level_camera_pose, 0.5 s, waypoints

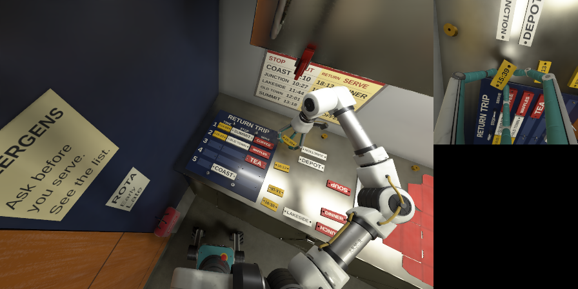R 337 759 395, 0 100 0, -69 0 -73, 40, tips 0 -29 199, 21 14 199, -21 14 199. Base. Camera 820, -1 89 45, 100 1 0
R584690349500600500431500427040t500500500i500500500m500500500 B500500500

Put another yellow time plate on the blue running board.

R543687349500600500442500419025t500509498i497493498m503493498
